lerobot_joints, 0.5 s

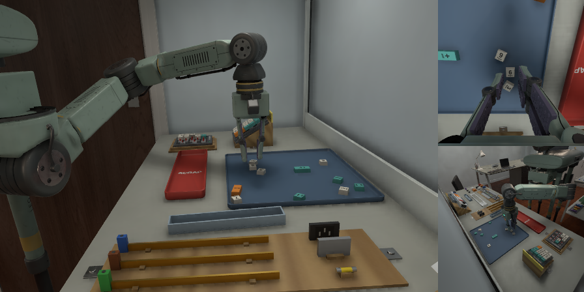R joints -72 111 78 101 68 97 62, 681 142 49, 0 1 -100, -100 8 0, 25. Torso joints 503. Base. Camera 561 -579 288, 5 96 -29, 100 -7 -6
{"j1.pos": -71.6, "j2.pos": 110.6, "j3.pos": 77.7, "j4.pos": 100.8, "j5.pos": 67.8, "j6.pos": 97.5, "j7.pos": 61.9, "grip.pos": 21, "t1.pos": 503.4, "forward.pos": 0.0, "left.pos": 0.0, "turn_left.pos": 0.0}

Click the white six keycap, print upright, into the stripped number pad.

{"j1.pos": -71.5, "j2.pos": 110.2, "j3.pos": 78.3, "j4.pos": 101.2, "j5.pos": 68.2, "j6.pos": 96.7, "j7.pos": 61.6, "grip.pos": 21, "t1.pos": 503.3, "forward.pos": 0.1, "left.pos": 0.0, "turn_left.pos": 0.0}
